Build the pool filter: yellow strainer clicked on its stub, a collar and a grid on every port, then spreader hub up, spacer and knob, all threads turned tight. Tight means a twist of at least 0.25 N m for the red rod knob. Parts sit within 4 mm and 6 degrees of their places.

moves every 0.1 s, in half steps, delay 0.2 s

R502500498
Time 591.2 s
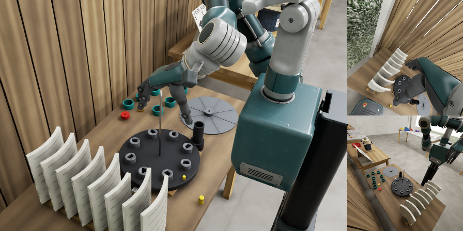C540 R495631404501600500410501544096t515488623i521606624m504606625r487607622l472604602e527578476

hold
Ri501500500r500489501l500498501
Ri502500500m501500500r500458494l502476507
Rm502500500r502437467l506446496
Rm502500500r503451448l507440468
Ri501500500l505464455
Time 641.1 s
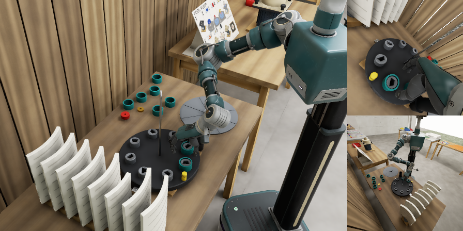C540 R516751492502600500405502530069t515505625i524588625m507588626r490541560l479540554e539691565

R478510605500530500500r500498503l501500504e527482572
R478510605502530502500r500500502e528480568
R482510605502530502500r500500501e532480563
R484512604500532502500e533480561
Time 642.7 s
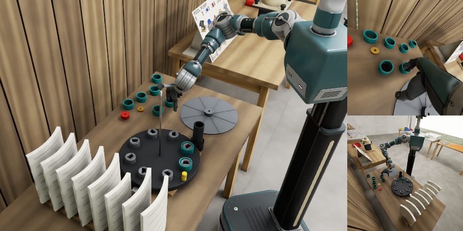C540 R506760578500600499474501597072t515504625i524590625m507590625r490540566l479539560e562674608

R494514556500524500500
R497514541500518500500
R498512525500510500500
R498510513500506500500
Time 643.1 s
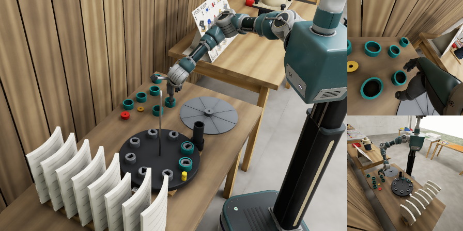C540 R504764593500600499494501600072t515504625i524590625m507590625r490540566l479539560e564673610

R501506504
R502502500
hold
hold
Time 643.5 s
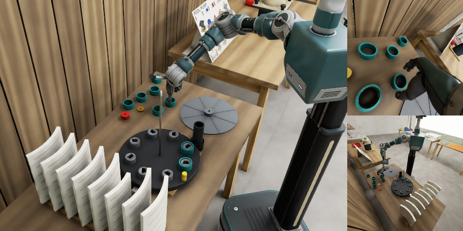C540 R503766595500600499498501600072t515504625i524590625m507590625r490540566l479539560e564674609

R504502497t500504500i500495500m500495500
R504508497
R504514497i500495500m500495500
R504516497t500503500i500495500m500495500
R504516499t500503500i500495500m500495500e493506493
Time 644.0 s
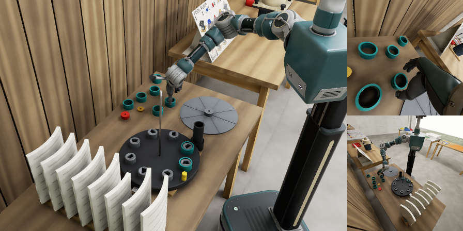C540 R504767595500600499498501600065t515506625i523586625m507586625r490540566l479539560e564675609

R504516499t500503500i500495500m500495500e495504495
R502512498t500504500i500495500m500495500e495506495
R502510498t500504500i500495500m500495500
Rt500504500i500495500m500495500
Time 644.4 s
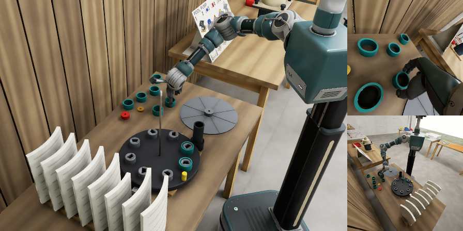C540 R504770595500600499498501600056t515510625i523580625m507580626r490540566l479539560e563676608

Rt500504500i500495500m500495500
Rt499500500i501500500m500494500
Rt500505499i500498499m500498499
Rt501512498i499495499m500496498r500500498l500500498
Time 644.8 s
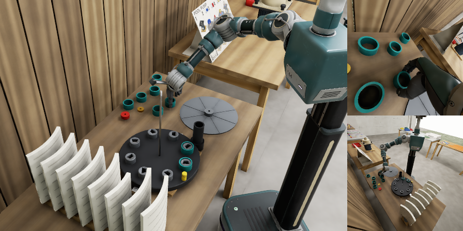C540 R504772595500600499498501600048t515512625i524575626m507575626r490540566l479539560e562677607

Rt501519498i499492499m499494498r500500497
R502496498t501518498m499492498r500500497l501500497
R503484493502498502500t501519497i499490498m500490497r500500497
R503472485502494502500t501518497r500500497l501501498
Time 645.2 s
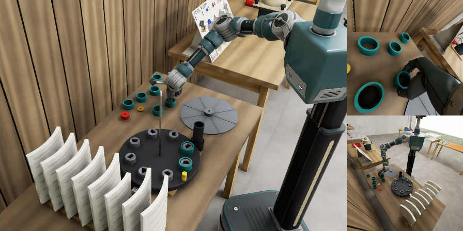C540 R504772595500600499498501600046t515514624i524574625m506574625r490540564l479539558e562677607

R507464460500486500500r500500497l500500498
R509464435500478500500r500500497l500500498
R509466413500472500500
R509472401500468500500r500501498l500501498
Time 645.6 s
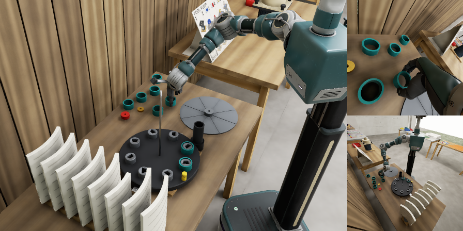C540 R504767591500600499493500600045t515514624i524574625m507574625r490540560l479540555e563675609

R507474393500466500500e476508478
R505476393500466500500
R503476394500468500500r499501498l500501498
R503478394500468500500
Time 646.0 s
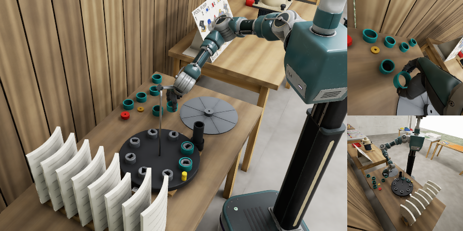C540 R506761571500600500471500596045t515514624i524574625m507574625r490541558l479541553e560676606

R505478393500468500500
R506478395500468500500r500502499
R507480401500468500500e466512455
R506482410500472500500
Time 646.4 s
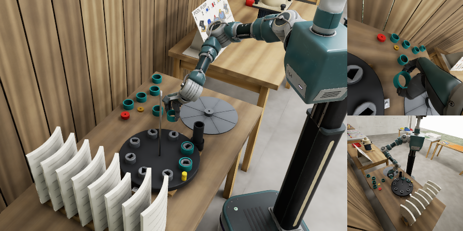C540 R506756549500600500449500586045t515514624i524574625m507574625r490542556l478542551e554681598

R504486428500478500500
R505492446500484500500
R504500465500488500500
R504506477500492500500
